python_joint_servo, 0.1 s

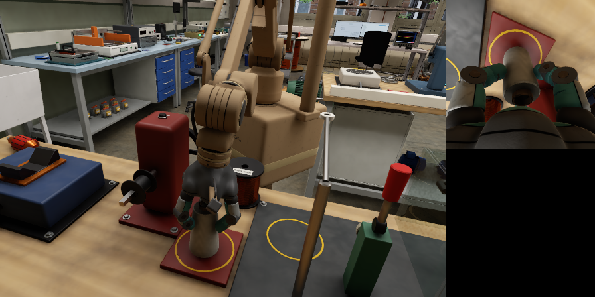R joints -41 56 128 -5 85 101, 559 442 95, 12 0 -99, 50 -87 6, 46, tips 0 -34 119, 28 16 119, -30 17 119. Torso joints 170. Camera 784 804 459, -52 -73 -45, -82 56 5
arm.servo_j([-0.721, 0.985, 2.229, -0.082, 1.480, 1.771])
arm.gripper.move(0.046)
arm.move_thumb(0.000, -0.034, 0.119)
arm.move_index(0.028, 0.016, 0.119)
arm.move_middle(-0.030, 0.017, 0.119)
torso.move(0.170)

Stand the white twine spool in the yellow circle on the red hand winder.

arm.servo_j([-0.722, 0.983, 2.229, -0.082, 1.480, 1.771])
arm.gripper.move(0.047)
arm.move_thumb(0.000, -0.035, 0.119)
arm.move_index(0.029, 0.016, 0.119)
